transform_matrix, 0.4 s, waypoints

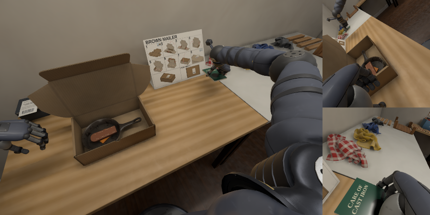R 623 -648 896, 34 -3 -94, -8 -100 0, 60, tips 15 -5 124, 15 95 127, 6 45 63, -10 42 56, -22 42 51. L 497 262 943, 0 0 -100, 5 100 0, 33, tips 14 -23 124, 20 -71 125, 4 -71 125, -13 -72 122, -28 -74 109. Base. Head -26 48. Camera 121 -35 1381, 60 -29 -74, -44 -90 0
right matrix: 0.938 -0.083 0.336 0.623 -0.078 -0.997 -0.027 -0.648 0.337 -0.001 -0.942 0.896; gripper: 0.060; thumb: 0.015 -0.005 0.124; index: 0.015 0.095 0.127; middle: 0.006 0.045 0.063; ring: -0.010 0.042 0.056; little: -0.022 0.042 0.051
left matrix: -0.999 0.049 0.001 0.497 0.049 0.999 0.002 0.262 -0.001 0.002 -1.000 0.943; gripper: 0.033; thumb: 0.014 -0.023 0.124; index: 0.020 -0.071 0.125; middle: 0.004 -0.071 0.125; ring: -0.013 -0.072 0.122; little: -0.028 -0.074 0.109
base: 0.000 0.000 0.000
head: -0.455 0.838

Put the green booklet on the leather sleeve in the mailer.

right matrix: 0.938 -0.083 0.336 0.624 -0.079 -0.997 -0.026 -0.648 0.337 -0.002 -0.941 0.985; gripper: 0.046; thumb: 0.017 0.016 0.126; index: 0.015 0.083 0.128; ring: -0.010 0.043 0.056; little: -0.021 0.042 0.050
left matrix: -0.999 0.048 0.001 0.497 0.048 0.999 0.002 0.262 -0.001 0.002 -1.000 1.031; gripper: 0.034; thumb: 0.015 -0.023 0.125
